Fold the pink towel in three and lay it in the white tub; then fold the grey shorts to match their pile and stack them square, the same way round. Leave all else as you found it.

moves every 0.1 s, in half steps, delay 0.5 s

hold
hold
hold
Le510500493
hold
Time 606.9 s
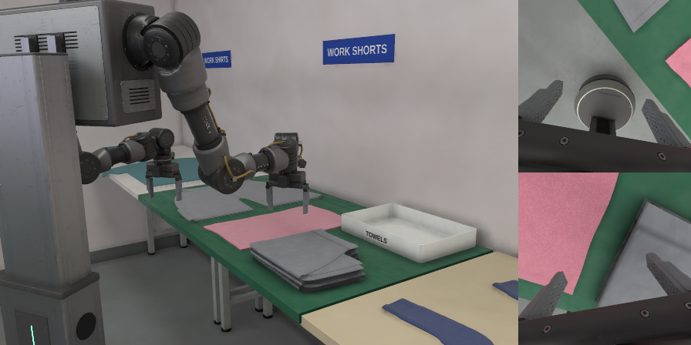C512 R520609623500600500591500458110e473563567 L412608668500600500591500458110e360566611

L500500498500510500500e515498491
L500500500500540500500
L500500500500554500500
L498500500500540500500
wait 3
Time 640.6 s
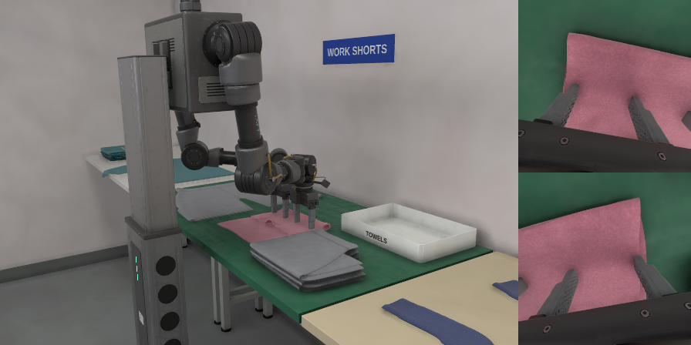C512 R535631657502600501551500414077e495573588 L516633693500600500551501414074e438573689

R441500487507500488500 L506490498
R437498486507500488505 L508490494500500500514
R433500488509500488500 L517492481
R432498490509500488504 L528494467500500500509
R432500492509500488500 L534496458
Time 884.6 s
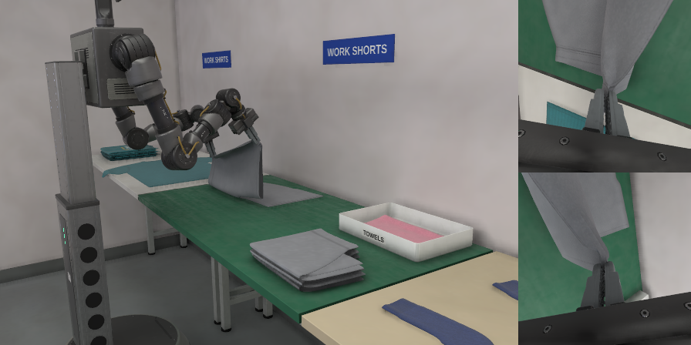C512 R495569731548583529571444543004e427570670 L441598822526595516418531451005e358568785

hold
hold
hold
hold
hold
hold
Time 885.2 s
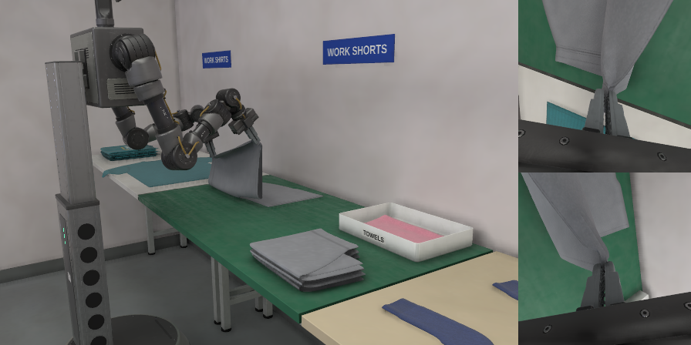C512 R495569731548583529571444543004e427570670 L441598823526595516418531451005e358568785

hold
hold
hold
R506502502 L502502502
R512506507500500502500 L506504504
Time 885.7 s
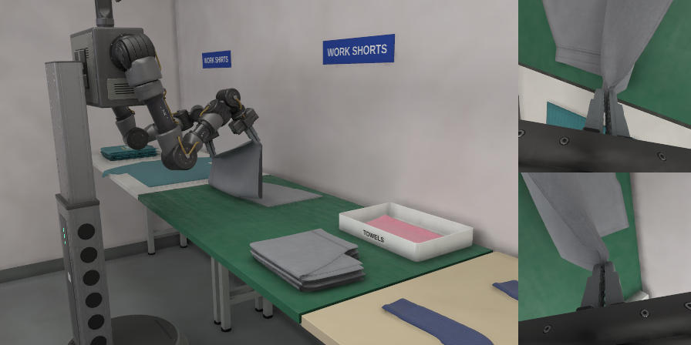C512 R495569731548583529571444543004e427570670 L441598823526595516418531451005e358568785

R517510511 L510506507
R519512513500502502500 L512506507
R521516515498502502500 L512508509
R523518515 L514510509498500502500
R527524516498500504500 L516512509
R531526518 L518514509
R535532520498500504500 L517518511500500502500
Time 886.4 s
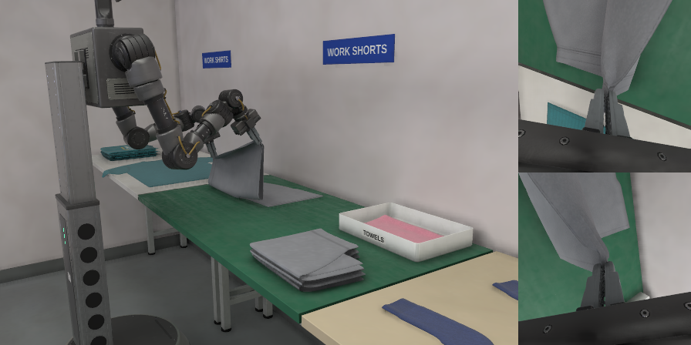C512 R498571733547584528572445542004e428570672 L442599823526595516418531451005e359568787

R535536522 L519520513
R537542522498500504500 L521524513498500502500
R539544522 L521524515498500502500
R539546522498500504500 L523524515
R541546524 L521524513500500502500
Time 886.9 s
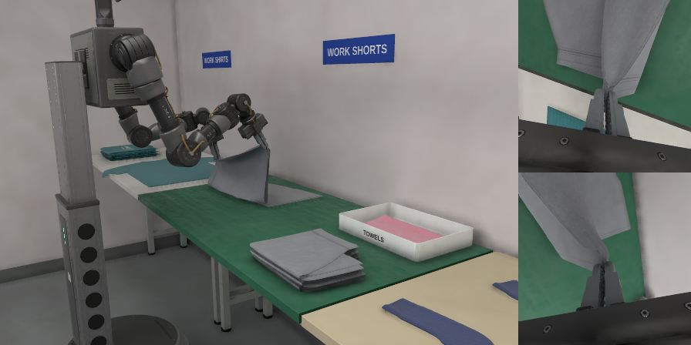C512 R505577737545586527574448543004e430568677 L446602826525596515418529451005e363566789

R539546524498500504500 L521524513500500502500
R537544522498500504500 L519524513498500504500
R535542520498500506500 L519522513
R535542520498500504500 L519520511498500502500
R535540520498500504500 L518520509500500502500
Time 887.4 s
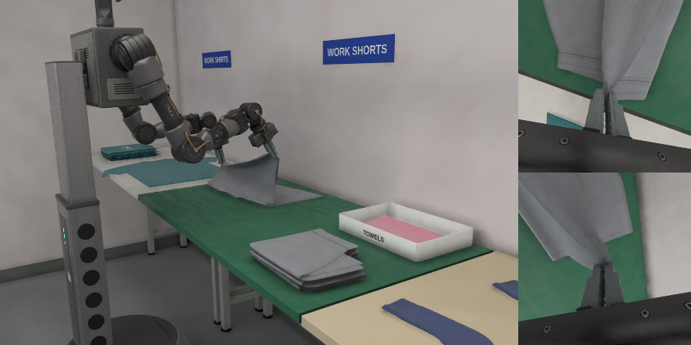C512 R515588742542587525575451544004e434565683 L452608829523596513417526451005e367563794

R531540518496500504500 L517518511500500502500
R529536518e526476529 L516518509498500504500
R525534515498500504500 L513516511
R523530515 L512514507
R519524511498500502500 L510510507
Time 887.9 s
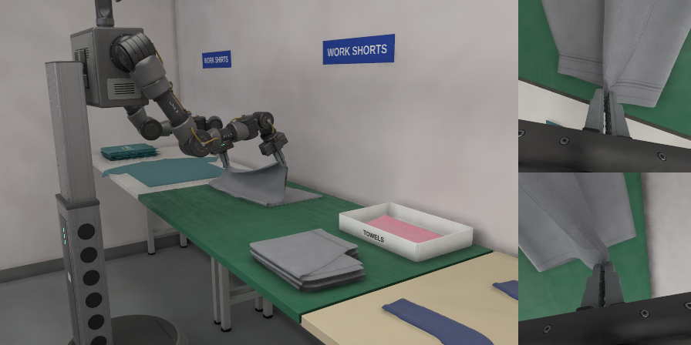C512 R523598748538590523577456545004e441560689 L456614832521597512417524450005e373559798

R512514507 L506506502
hold
hold
hold
L498500500500500502500
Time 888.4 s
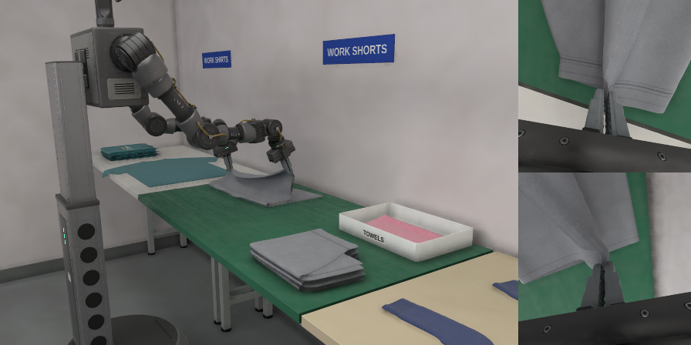C512 R530607752535591521579459546004e447554695 L460618834519598511416522450005e378555800

hold
R498500498
R496500498 L496498498 B502500500
R494500496 L492498496 B504500500
R492498494 L490500495 B506500500
